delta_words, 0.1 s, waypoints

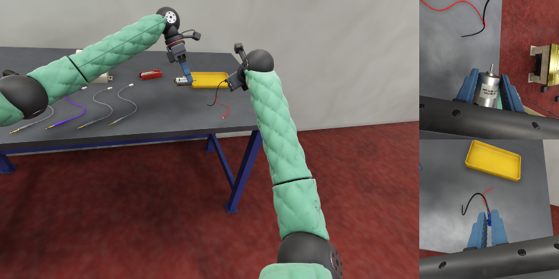R 140 389 767, -16 68 72, 77 -37 52, 9. L -23 399 782, 46 81 -36, 7 -43 -90, 35. Camera 543, 9 66 75, 99 -13 0

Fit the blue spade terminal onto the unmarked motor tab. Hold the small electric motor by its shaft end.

R left 27 up 10 near 19 tipaway 4 ccw 12 tipright 4 close 9 L right 6 up 14 away 1 tipnear 3 ccw 3 tipright 2 close 10
